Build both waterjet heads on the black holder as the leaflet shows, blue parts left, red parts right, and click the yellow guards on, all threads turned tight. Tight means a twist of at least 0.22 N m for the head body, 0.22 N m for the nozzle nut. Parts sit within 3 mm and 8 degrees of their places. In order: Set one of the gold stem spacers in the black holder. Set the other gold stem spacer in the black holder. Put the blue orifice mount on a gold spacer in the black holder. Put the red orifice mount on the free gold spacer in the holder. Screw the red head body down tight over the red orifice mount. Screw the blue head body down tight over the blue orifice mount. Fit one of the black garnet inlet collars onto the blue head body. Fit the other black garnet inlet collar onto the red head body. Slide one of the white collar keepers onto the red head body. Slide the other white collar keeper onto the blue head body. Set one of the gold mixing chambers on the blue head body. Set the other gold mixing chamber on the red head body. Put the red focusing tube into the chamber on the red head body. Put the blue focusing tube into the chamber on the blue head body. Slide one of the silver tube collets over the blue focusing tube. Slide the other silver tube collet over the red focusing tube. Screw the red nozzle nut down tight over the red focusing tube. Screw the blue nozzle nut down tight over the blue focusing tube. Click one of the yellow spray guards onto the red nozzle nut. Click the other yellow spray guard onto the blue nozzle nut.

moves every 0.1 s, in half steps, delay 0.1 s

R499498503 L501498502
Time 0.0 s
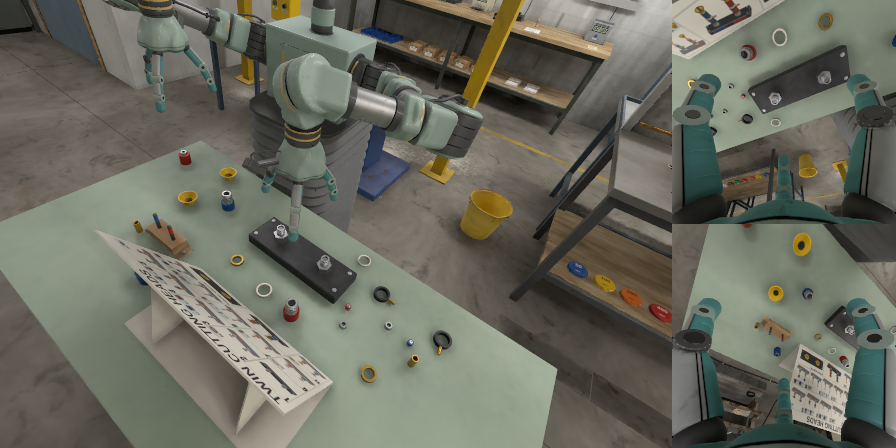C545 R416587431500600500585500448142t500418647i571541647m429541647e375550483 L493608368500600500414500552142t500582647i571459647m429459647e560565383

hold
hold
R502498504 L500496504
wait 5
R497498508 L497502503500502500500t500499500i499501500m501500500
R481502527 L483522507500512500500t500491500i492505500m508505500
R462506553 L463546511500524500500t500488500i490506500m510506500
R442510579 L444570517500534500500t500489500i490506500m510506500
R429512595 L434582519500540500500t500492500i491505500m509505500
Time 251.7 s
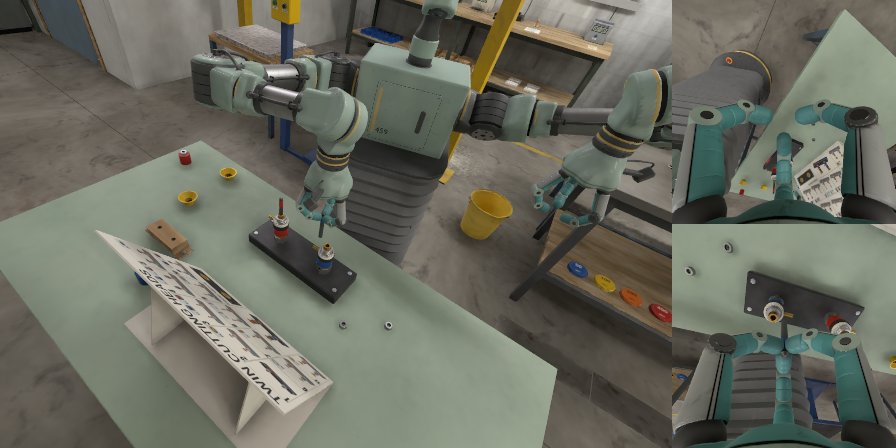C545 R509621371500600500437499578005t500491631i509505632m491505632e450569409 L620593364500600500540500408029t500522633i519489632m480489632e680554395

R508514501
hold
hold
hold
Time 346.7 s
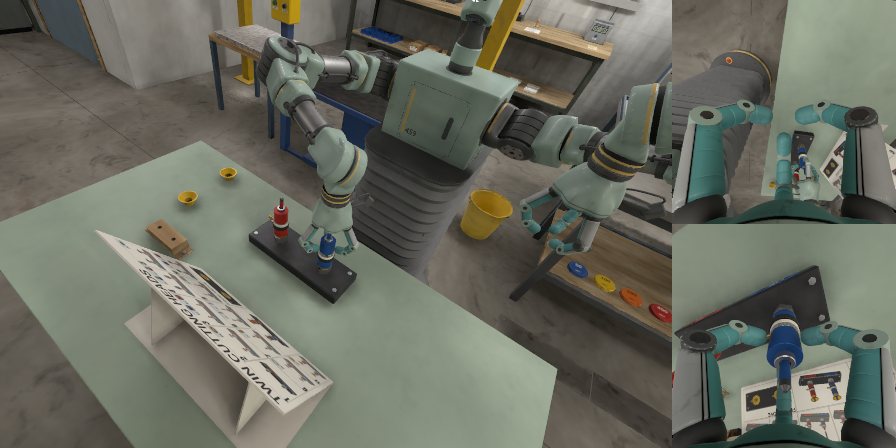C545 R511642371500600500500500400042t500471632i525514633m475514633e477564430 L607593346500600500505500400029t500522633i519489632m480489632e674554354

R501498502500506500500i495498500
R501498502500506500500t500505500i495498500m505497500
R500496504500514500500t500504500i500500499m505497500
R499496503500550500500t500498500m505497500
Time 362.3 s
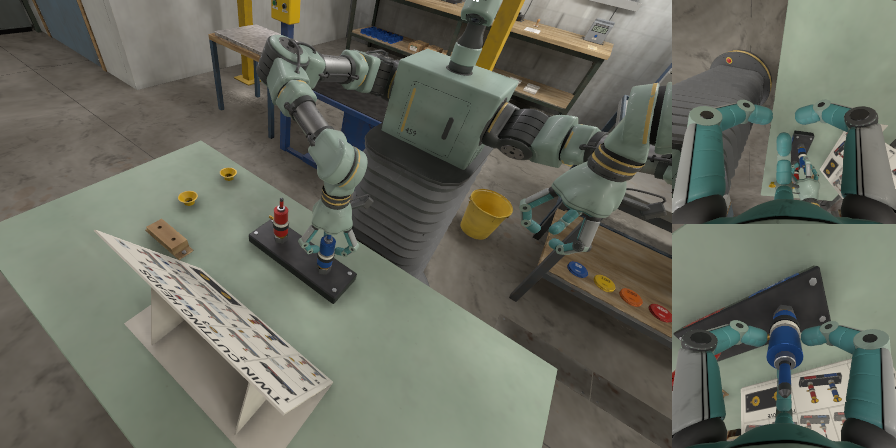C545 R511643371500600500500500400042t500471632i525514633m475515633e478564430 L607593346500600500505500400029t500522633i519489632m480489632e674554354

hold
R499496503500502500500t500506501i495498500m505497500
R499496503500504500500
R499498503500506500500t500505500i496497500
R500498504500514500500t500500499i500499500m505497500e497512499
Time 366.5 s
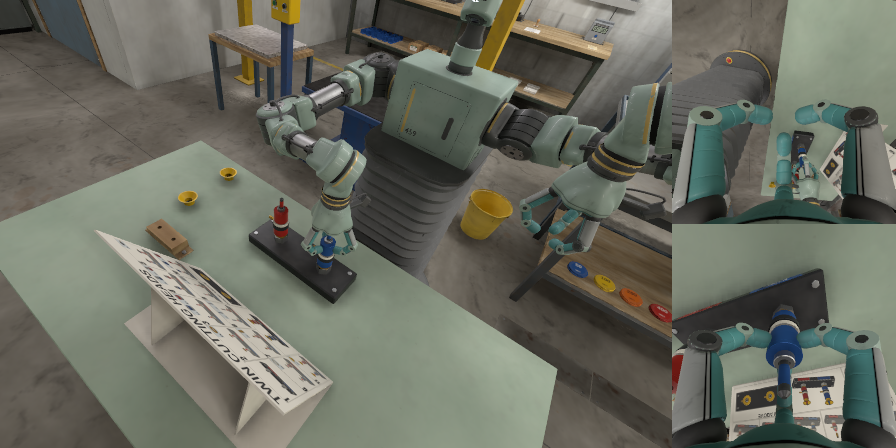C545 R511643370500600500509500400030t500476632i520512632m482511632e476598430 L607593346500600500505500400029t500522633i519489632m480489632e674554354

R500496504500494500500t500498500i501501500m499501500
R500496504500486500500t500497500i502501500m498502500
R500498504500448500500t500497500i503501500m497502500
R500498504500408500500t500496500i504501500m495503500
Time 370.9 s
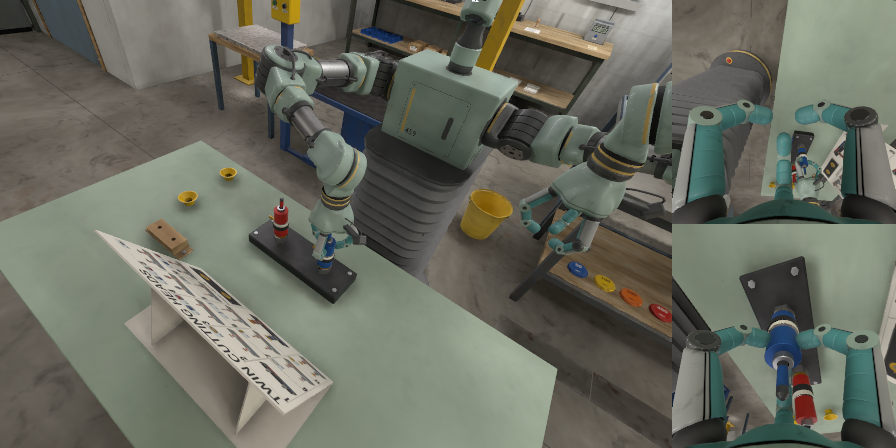C545 R511643371500600500401500487030t500475632i519511632m482511632e476569430 L607593346500600500505500400029t500522633i519489632m480489632e674554354

R501496502498626501500
R501496502498626501500t500512493i486490490m514490489
R498496501498628501500t500514492i484489488m516489487
R498496501500628500500t500515491i482488486m518488485
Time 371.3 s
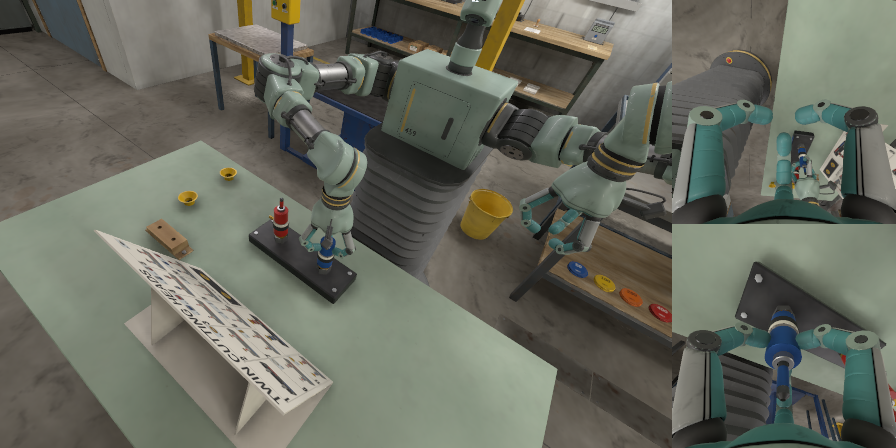C545 R511643371500600500421500561030t500476632i519512632m482511632e475573430 L607593346500600500505500400029t500522633i519489632m480489632e674554354

R498496501500628500500t500516490i481487485m519487484
R498496501498628501500
R498496501498628501500
R497496502498628501500
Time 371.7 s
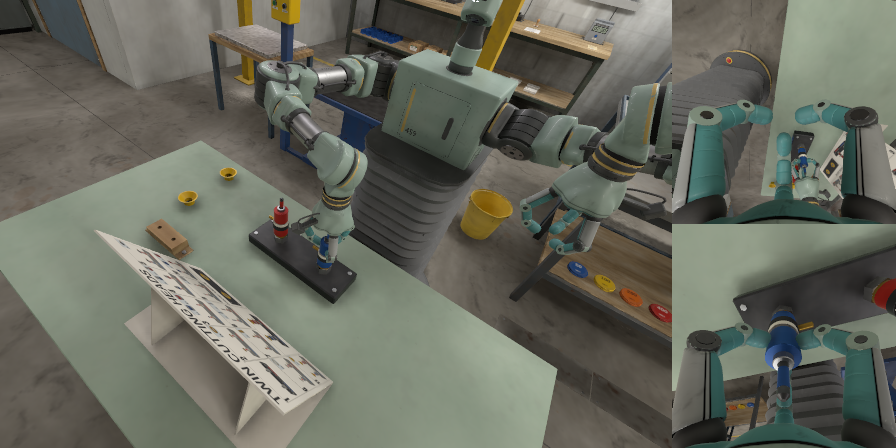C545 R512643371500600500499500600030t500476632i519512632m482511632e475577430 L607593346500600500505500400029t500522633i519489632m480489632e674554354

R496496500500628500500
R496496500500620500500
R495496503500584500500i481486485m518485484
R495496503
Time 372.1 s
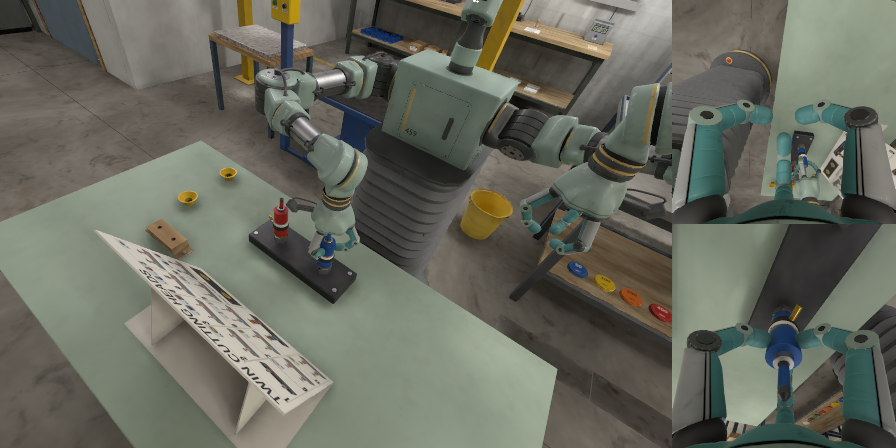C545 R512644371500600500568500573030t500476632i520511632m483512632e474581430 L607593346500600500505500400029t500522633i519489632m480489632e674554354

hold
hold
Ri480488485m516483484
R495496503498508501500
R495496503498536501500
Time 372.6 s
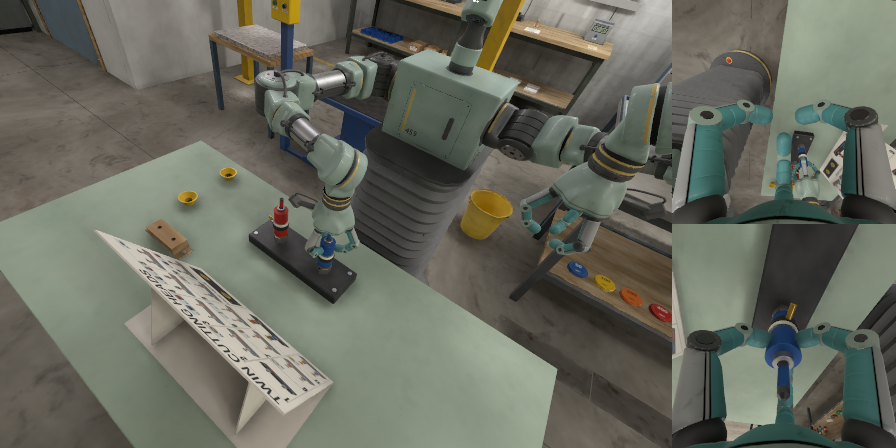C545 R512643371500600500575500566030t500476632i520510632m483513632e474582430 L607593346500600500505500400029t500522633i519489632m480489632e674554354

R495496503500566500500
R495496503500588500500
R495496503500596500500i480490486m516481484e503526498
R495496503500598500500
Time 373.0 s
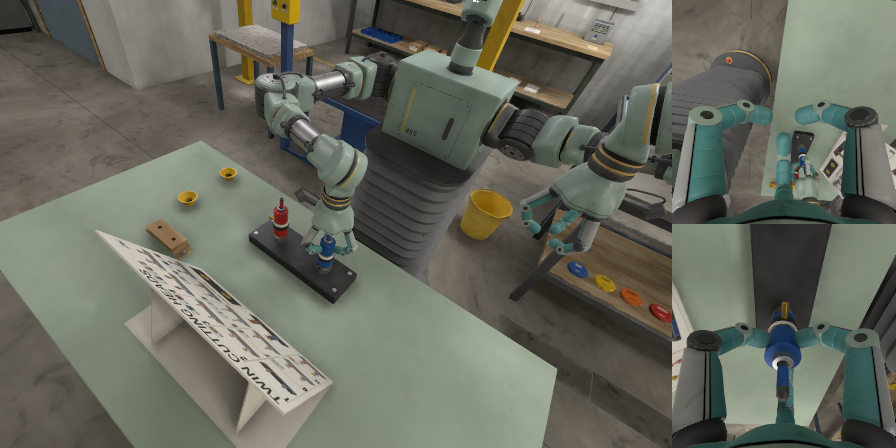C545 R512643371500600500592500540030t500476632i521508632m483514632e474584431 L607593346500600500505500400029t500522633i519489632m480489632e674554354

R495496503500592500500i478493486m514479483
R493496504501566502500
Rt500516490i476496486m514478484
Ri474498485
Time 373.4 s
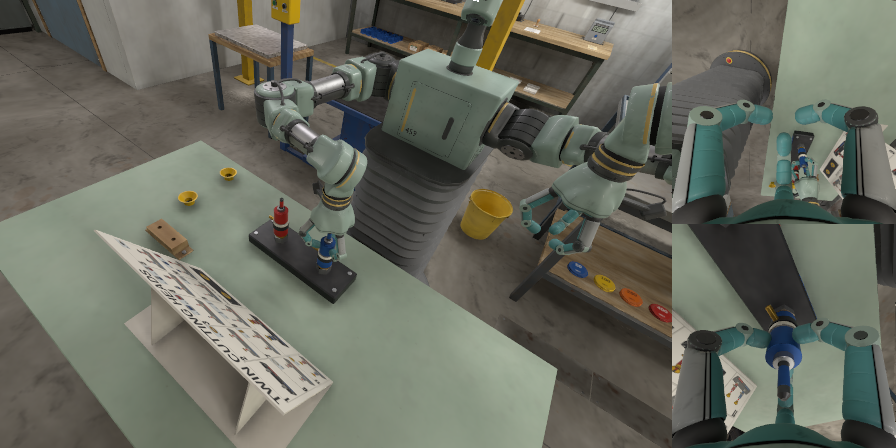C545 R512643370500600500600500492030t500476632i523505632m483513632e474588430 L607593346500600500505500400029t500522633i519489632m480489632e674554354

hold
Ri473499485m514478483
R496498505498508501500
R497498504498528501500i473500485m514477483
R497498504500552500500
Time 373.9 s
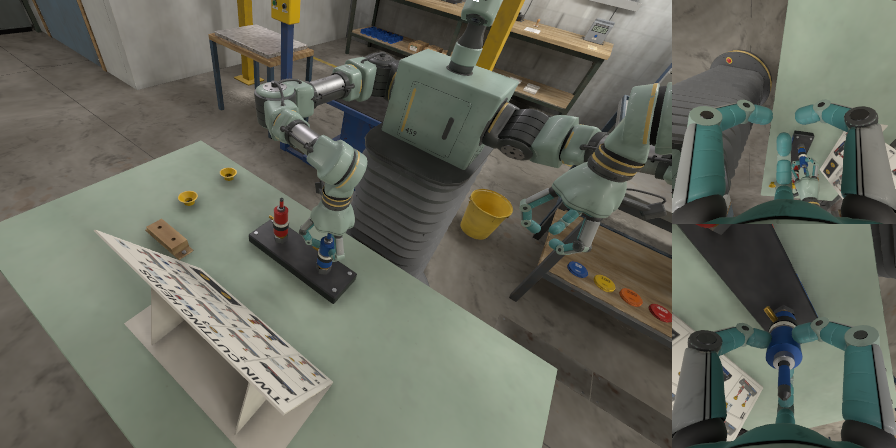C545 R512643370500600500599500484031t500477632i524504632m483514632e474588430 L607593346500600500505500400029t500522633i519489632m480489632e674554354

R497498504500568500500i473502485m514475482
R497498502500570500500i473505485m513473482
R497498502500550500500
Ri473509485
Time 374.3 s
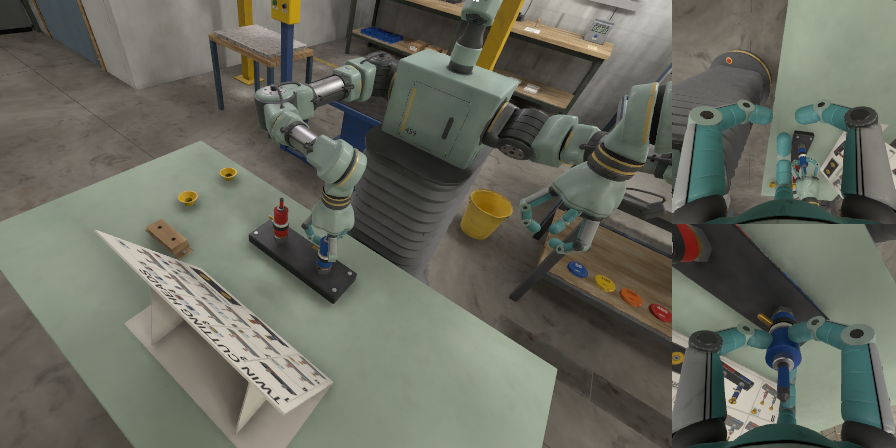C545 R512643371500600500588500452030t500478632i523500632m483517632e474590431 L607593346500600500505500400029t500522633i519489632m480489632e674554354

R497498502501510502500i472510485
hold
Ri471511484
Rt500510494i477504487m511477486
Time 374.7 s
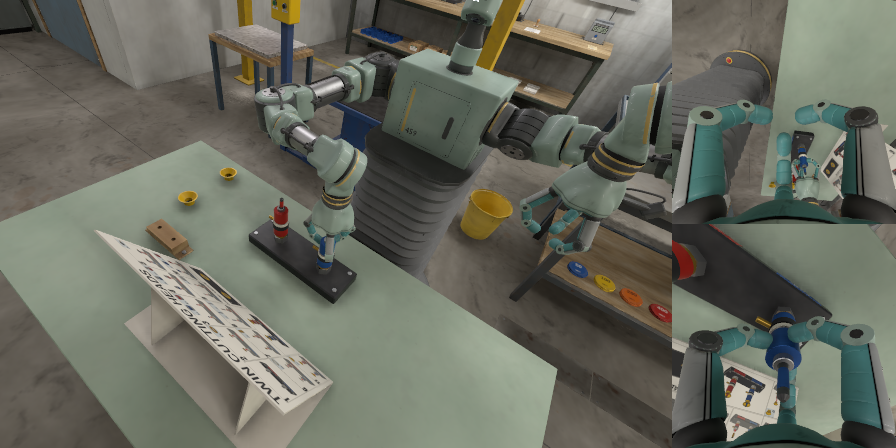C545 R512643371500600499583500444030t500478632i522500632m483517632e474591431 L607593346500600500505500400029t500522633i519489632m480489632e674554354

Rt500504498i494500497m505494497
Rt500499500i501500500m500500501
Rt500498500i502501500m498501500
R498494501t500496500i503502500m496501500
R499472503t500495500i503503500m495501500
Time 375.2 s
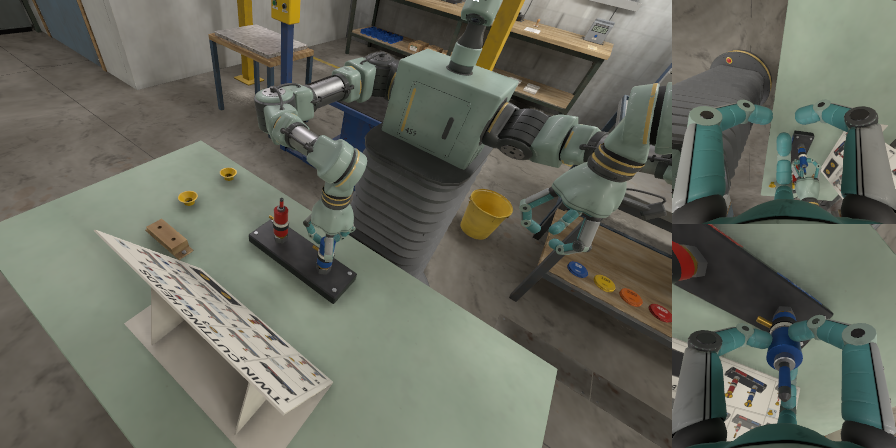C545 R511643371500600500582500443033t500477632i525500632m483519633e474591431 L607593346500600500505500400029t500522633i519489632m480489632e674554354

R499448503t500493500i506510500m492501500
R499428503i504513500m493499500
R500420504t500497501i501510501m495498500
R499414507i499506501m497497500
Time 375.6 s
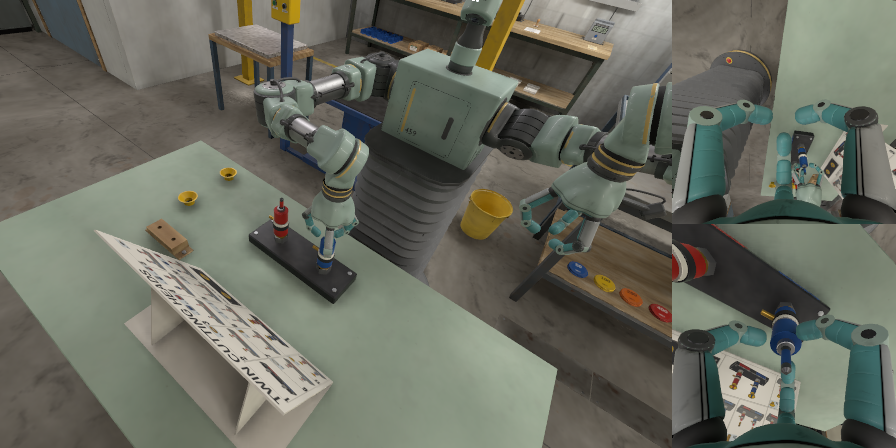C545 R511638371500600500582500442043t500471632i528506632m477519632e474586430 L607593346500600500505500400029t500522633i519489632m480489632e674554354

R492416514i498503500
R467436539
R441460567i499501500
R422486590e435502584
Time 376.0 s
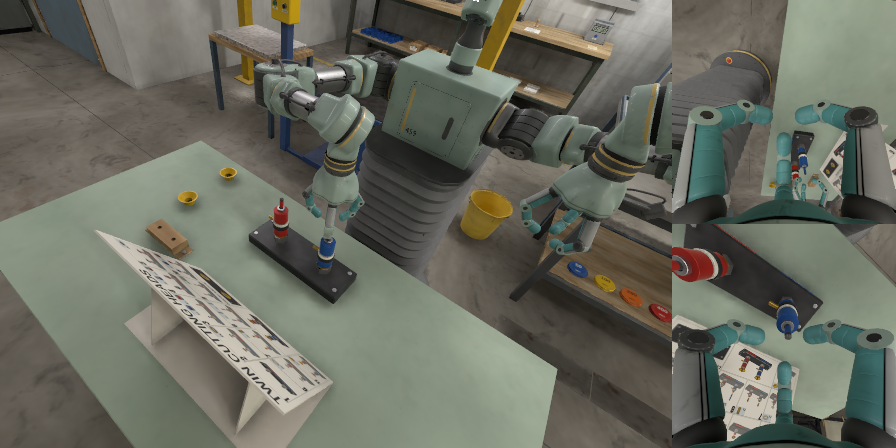C545 R510623372499600500582500442047t500469633i528515633m473516632e473575432 L607593346500600500505500400029t500522633i519489632m480489632e674554354

R415502598e434514594
R414514601
R418514596
R428512584 L501498502
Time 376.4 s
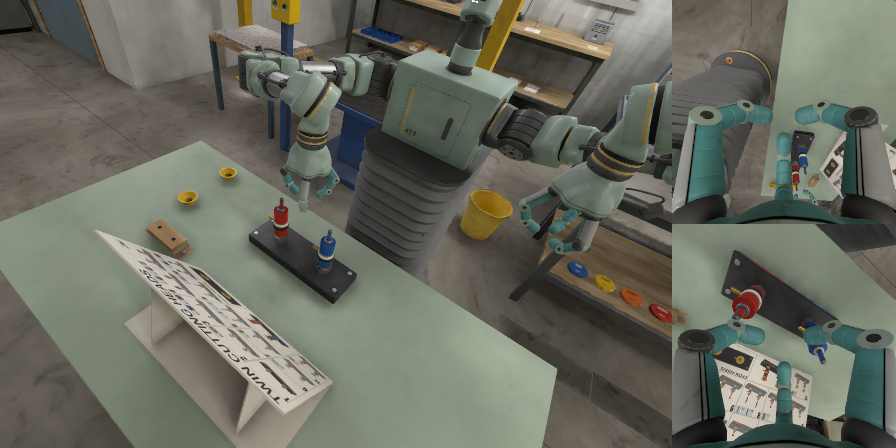C545 R497621387500600500582500442047t500469633i528516633m473516632e461577449 L607593346500600500505500400029t500522633i519489632m480489632e674554354

R442510569
R464506543
R485502522
hold
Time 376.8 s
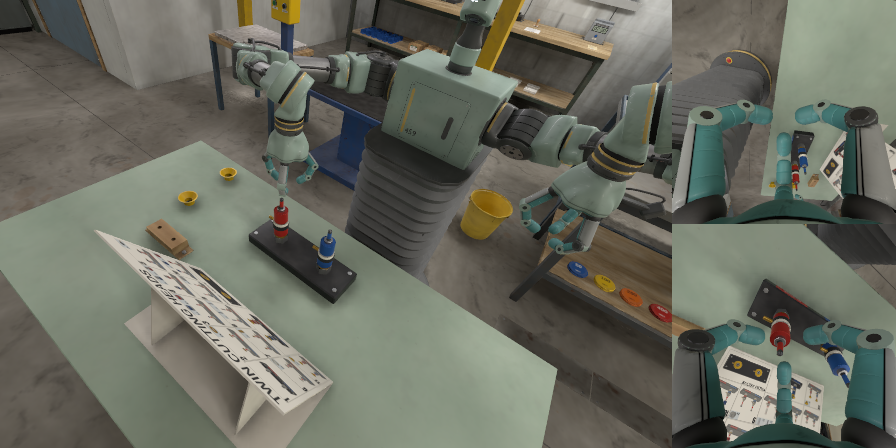C545 R483624402500600500582500442047t500469633i528516633m473516632e454578465 L607593346500600500505500400029t500522633i519489632m480489632e674554354

R501498502
hold
hold
hold
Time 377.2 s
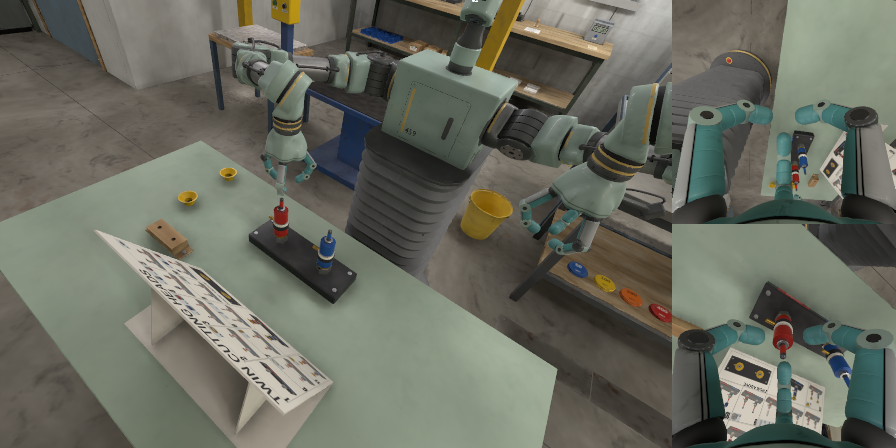C545 R483624402500600500582500442047t500469633i528516633m473516632e454578465 L607593346500600500505500400029t500522633i519489632m480489632e674554354

Rt500498502i502501502m498501502
Rt500487510i511506510m489506510
Rt500471515i527516515m473515515
Rt500459512i535521512m464520512
Rt500463504i531518504m468518504
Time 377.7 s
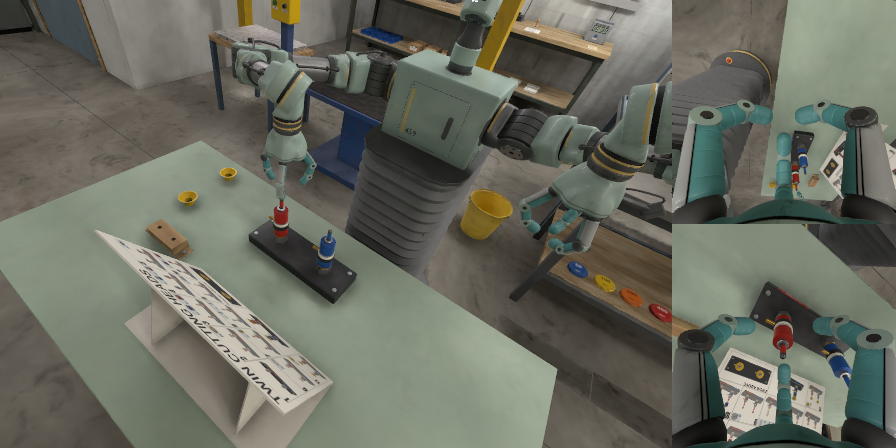C545 R483624402500600500582500442073t500456643i539522643m462522642e454578465 L607593346500600500505500400029t500522633i519489632m480489632e674554354

Rt500476499i520511499m480512499
Ri509505498
hold
hold
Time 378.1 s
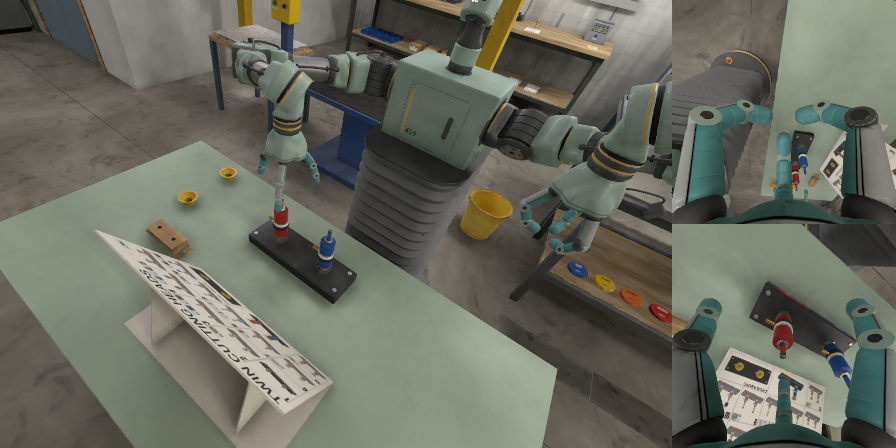C545 R483624402500600500582500442142t500418647i571540647m430541646e454578465 L607593346500600500505500400029t500522633i519489632m480489632e674554354

R479508528t500512500i493496500m508495500
R456520552t500513500i489494500m511493500
R434532578t500511499i490494500m510494500
R422538590t500507500i490495500m510494500
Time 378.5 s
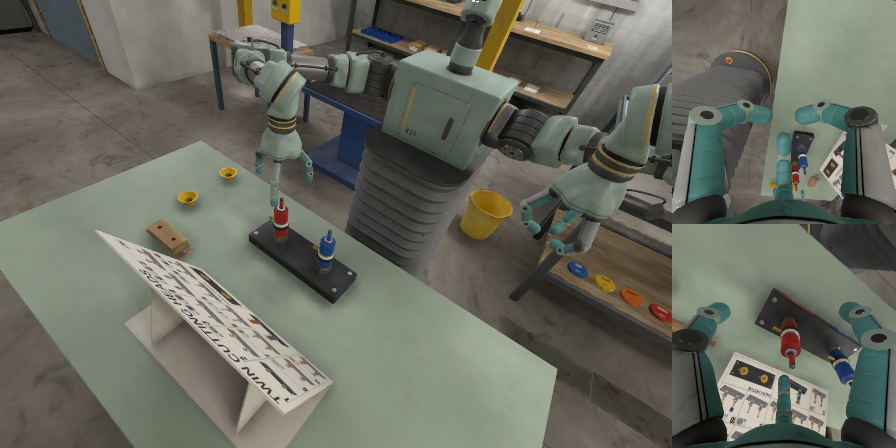C545 R480626406500600500582501442131t500427647i564537647m436537647e453579470 L607593346500600501505501400029t500522633i519489632m480489632e674554354

R418540596500502500500t500506500i490494500m510494500
R417542597t500505500i490494500m510494500
R418542596t500505500i490494500m510494500
R417542594t500506500i490494500m510494500
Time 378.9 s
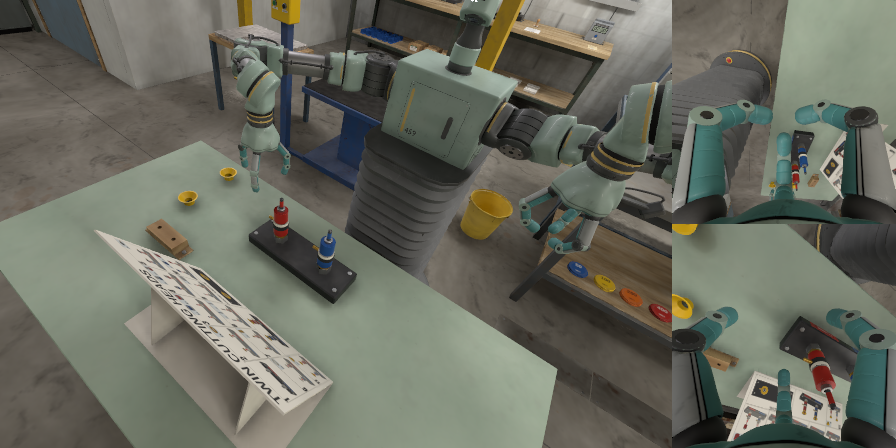C545 R463634425500600500581500442105t500436647i551529647m449529647e449583490 L607593346500600500505500400029t500522633i519489632m480489632e674554354

R417540594t500508500i490494500m510494500
R417540597t500509500i490494500m510494500
R417540597t500509500i491495500m504498500
R418542596t500509500i496498500m504498500
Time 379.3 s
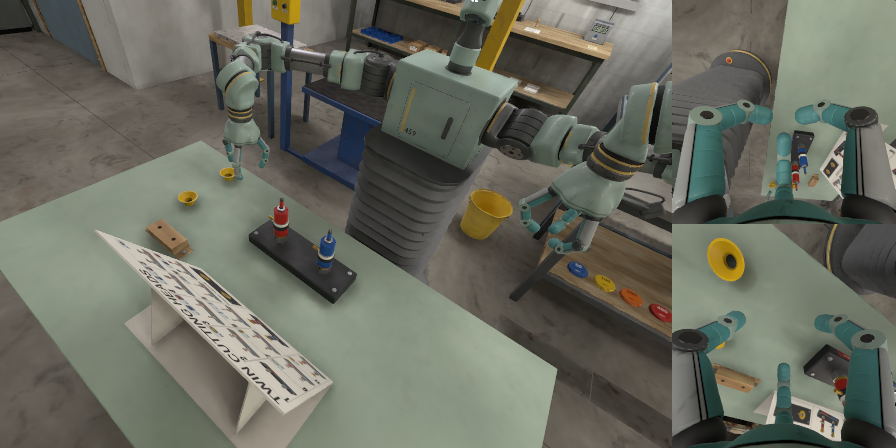C545 R448642442500600500581500442081t500446647i540523647m461522647e451586510 L607593346500600500505500400029t500522633i519489632m480489632e674554354

R419544593500502500500t500508500i497498500m504498500
R425550588t500503500m501499500
R443560566t500512498i483490496m517490496
R466564542t500503500i499500500m501499500
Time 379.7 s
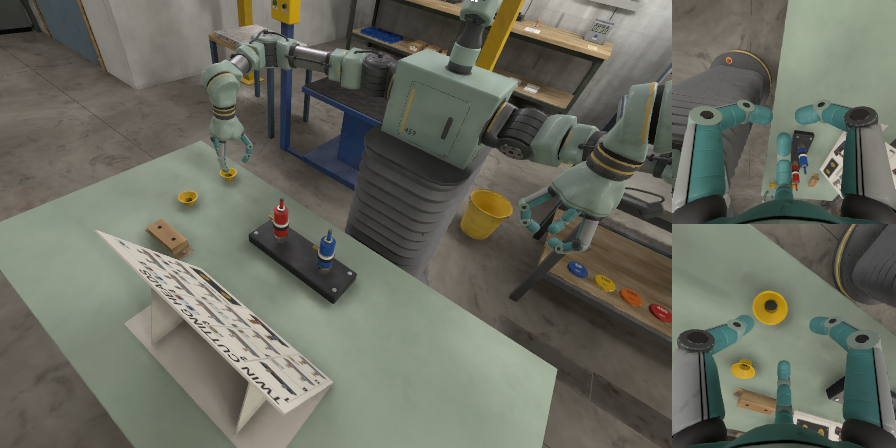C545 R434651458501600500581499441070t500454647i535520647m464521647e455588524 L606593346500600500505500400029t500522633i519489632m480489632e674554354

R486546519t500503500i499500500m502499500
Rt500500501i507505501m494504501
Rt500501500
Rm497502500
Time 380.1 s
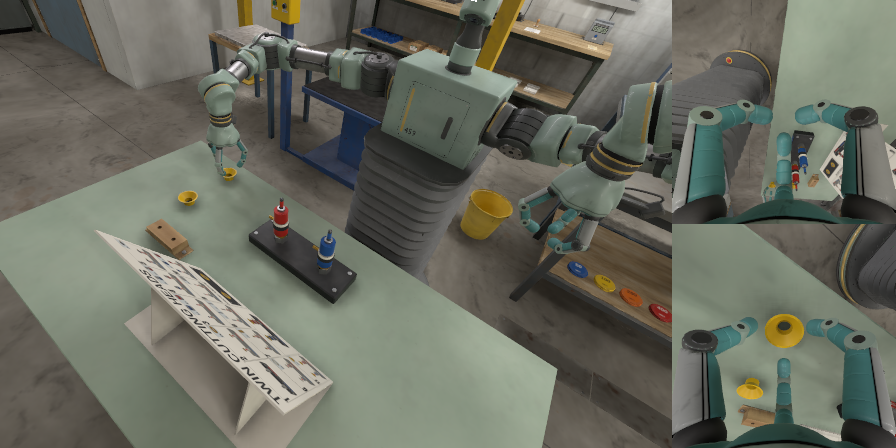C545 R430659462500600500581500441062t500459647i533519646m467519646e456590527 L606593346500600500505500400029t500522633i519489632m480489632e674554354

hold
Ri501500500
hold
R503498498
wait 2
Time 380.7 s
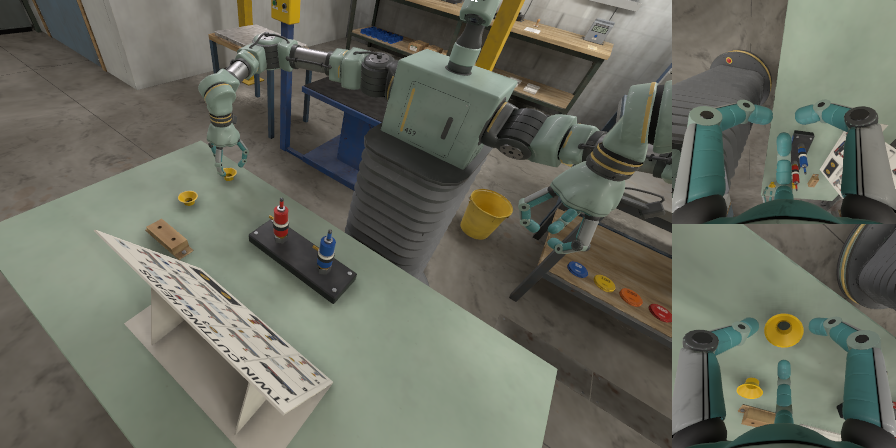C545 R431659462500600500581500441065t500459647i535520646m465520646e456590527 L606593346500600500505500400029t500522633i519489632m480489632e674554354

hold
R501508502
R501518502
R501524502
R501520502
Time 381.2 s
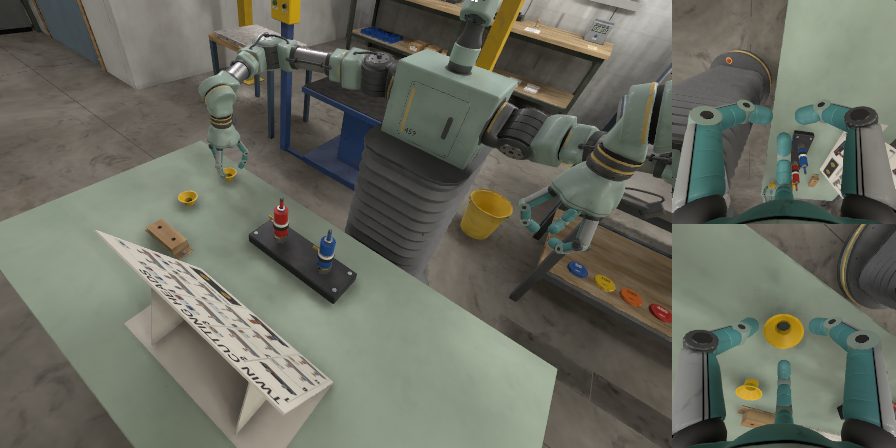C545 R431660462500600500581500441065t500459647i535520646m465520646e456590527 L606593346500600500505500400029t500522633i519489632m480489632e674554354

hold
hold
hold
hold
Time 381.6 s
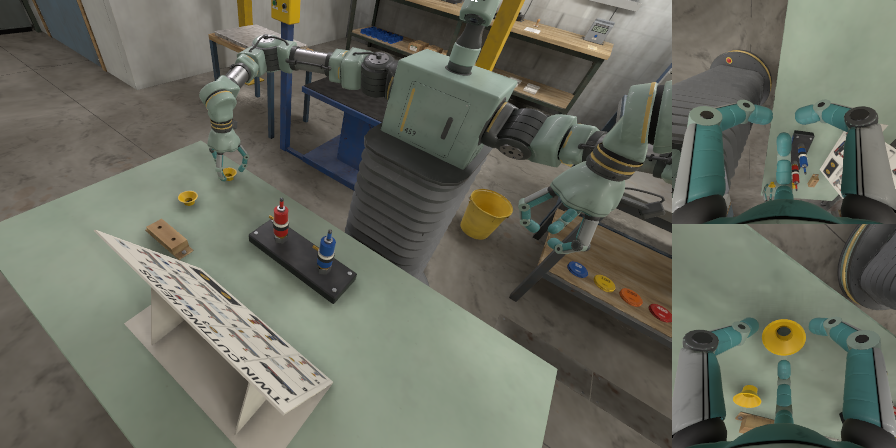C545 R431663462500600500581500441065t500459647i535520646m465520646e456591526 L606593346500600500505500400029t500522633i519489632m480489632e674554354

Rt500505500i496498500m504498500
hold
Rt500505500i496498500m504498500
Rt500505500i496498500m504498500
Rt500505500i496498500m504498500
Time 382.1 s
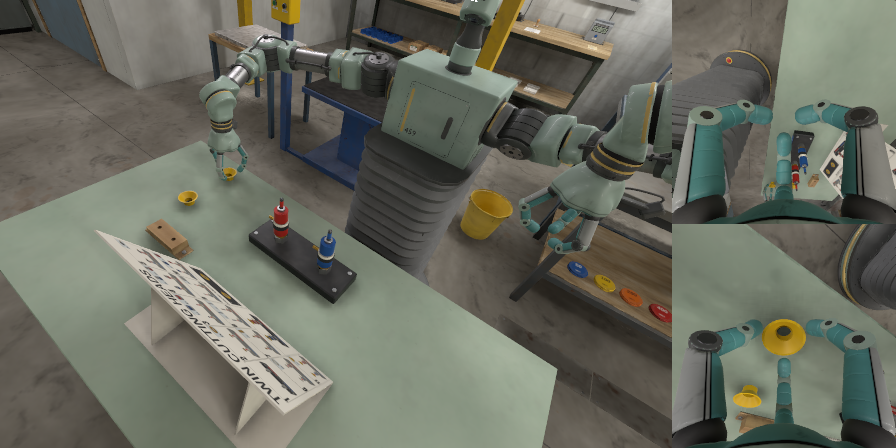C545 R431663462500600500581500441056t500464647i531518646m469518646e456591526 L606593346500600500505500400029t500522633i519489632m480489632e674554354

Rt500505500i496498500m504498500
Rt500505500i496498500m504498500
Rt500505500i496498500m503498500
Rt500505500i496497500m503497500
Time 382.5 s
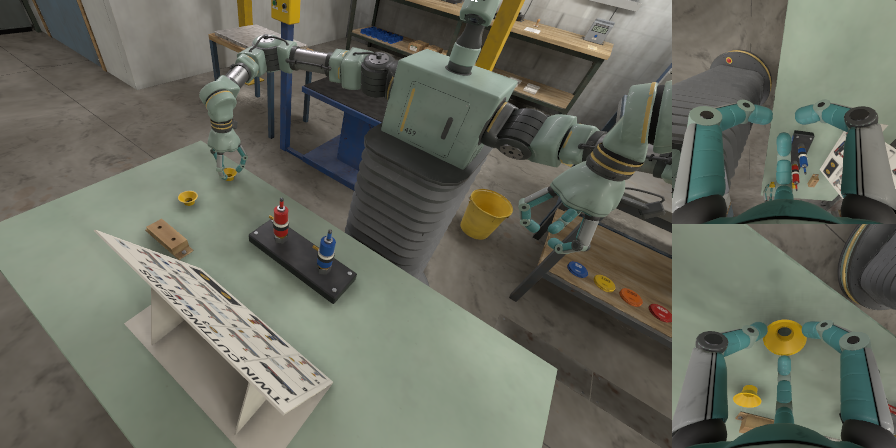C545 R430663462500600500581500441046t500470647i527516646m473516646e456591526 L606593346500600500505500400029t500522633i519489632m480489632e674554354

Rt500504499i496497499m504497499
Rt500505498i494496498m507496498
Rt500507497i492495497m508495497
Rt500506498i493496498m507496498
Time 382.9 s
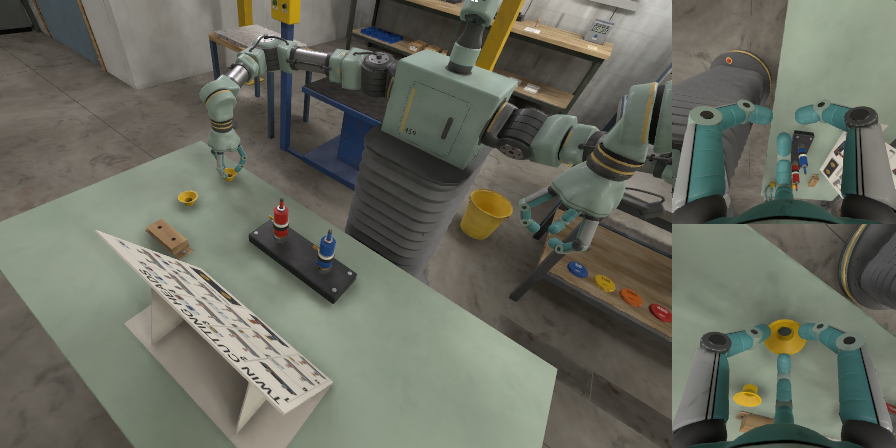C545 R431663462500600500581500441037t500475646i523513646m476514646e456591526 L607593346500600500505500400029t500522633i519489632m480489632e674554354

R503496501t500505498i492496497m508496497
R503480501t500505498i491495497m509496497
R500460500t500506498i490495496m510495496
R500446500t500507498i489494496m511495496
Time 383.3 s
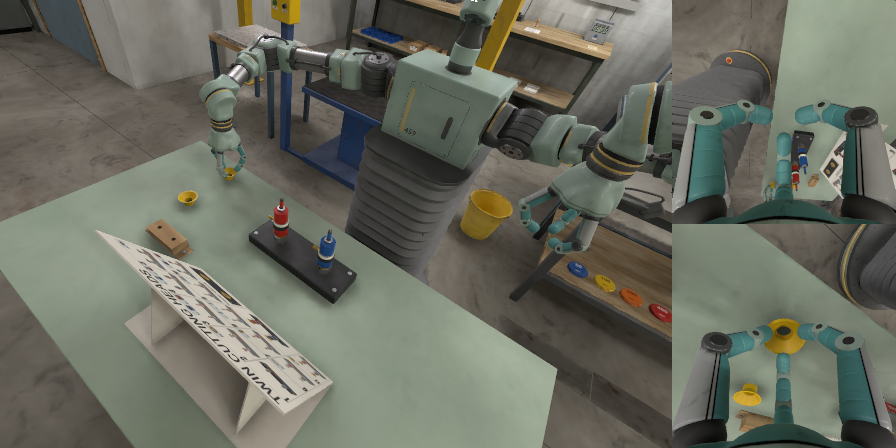C545 R431661462500600500581500441035t500477645i523513646m476512646e456591526 L606593346500600500505500400029t500522633i519489632m480489632e674554354

R503444501t500508497i488493495m512494495
R503462501t500509497i487493495m513494495
Rt500510496i486492494m515493494
R501494502t500511496i485491493
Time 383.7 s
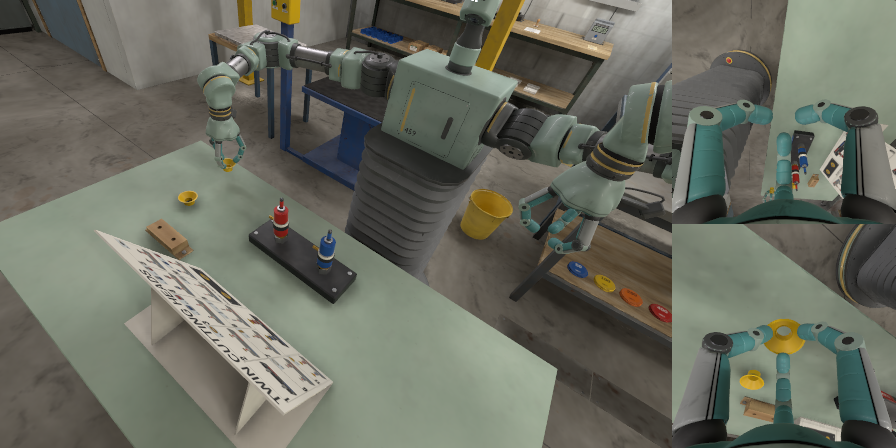C545 R431653462500600500581500441035t500477645i523513646m476512646e456589527 L606593346500600500505500400029t500522633i519489632m480489632e674554354

Rt500511495i484491492m517492493
Rt500512495i483490492m518491492
R505494497t500513494i482489491m519490491
R520482478t500513494i480490490m520490490
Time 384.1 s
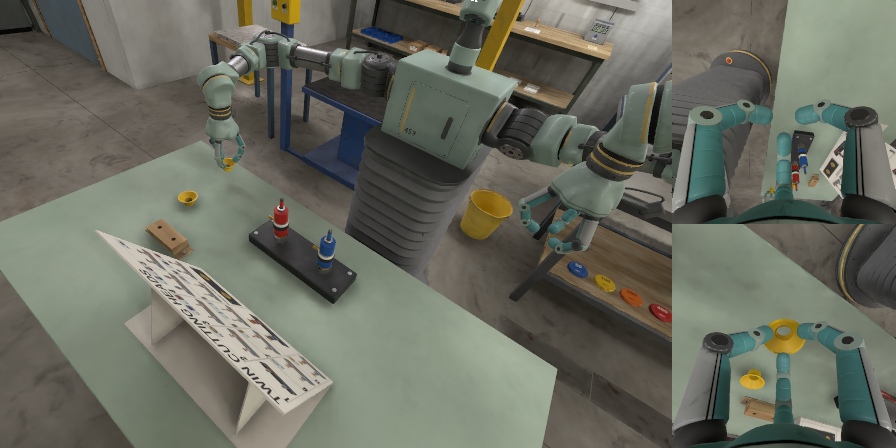C545 R430653462500600500581500441035t500477645i523512646m476512646e456589527 L606593346500600500505500400029t500522633i519489632m480489632e674554354

R538468453t500514493i479489489m521489489
R555454430
R565444416t500516493i477488488m523488488e477488430
R571440410e477480421
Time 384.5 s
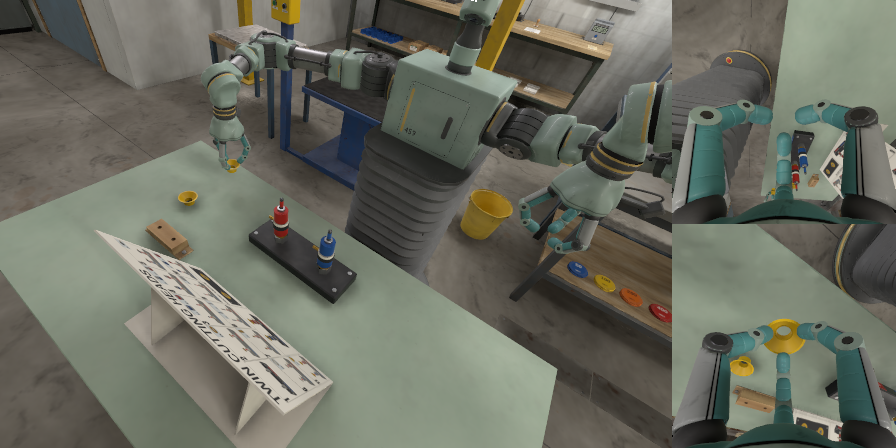C545 R437648453500600500581500441035t500477645i523512646m477512646e455588523 L606593346500600500505500400029t500522633i519489632m480489632e674554354

R573438409e479478413
R573440409e482482407
R573438409
R571438410
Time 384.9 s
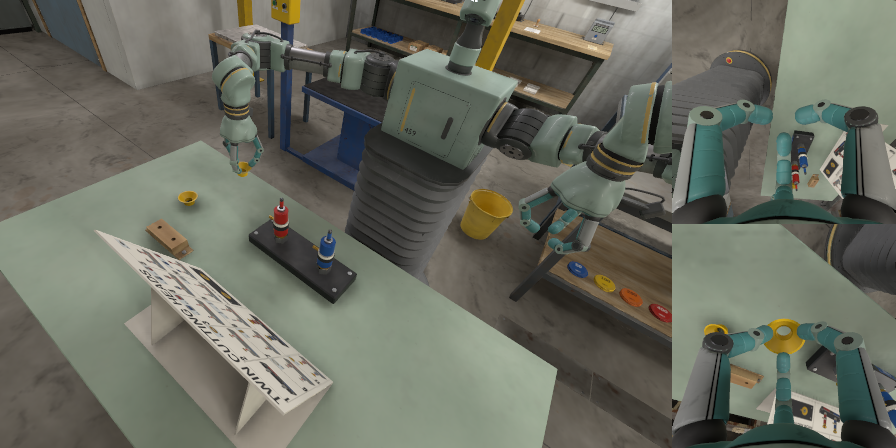C545 R448638438500600500581500441034t500477645i523513646m477512646e451585508 L606593346500600500505500400029t500522633i519489632m480489632e674554354

R571438410
R571440410
R571440410
R571440410
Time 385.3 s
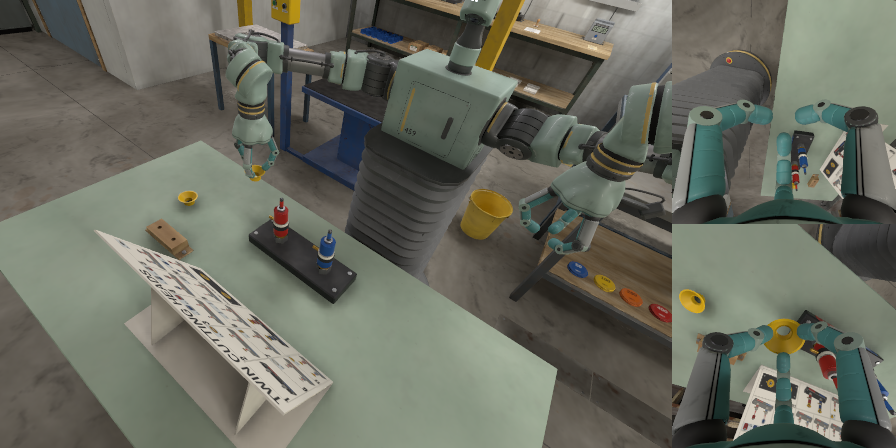C545 R463626419500600500581500441034t500477645i523513646m477512646e450580489 L606593346500600500505500400029t500522633i519489632m480489632e674554354

R571438410
R571438410
R569446414
R557476429
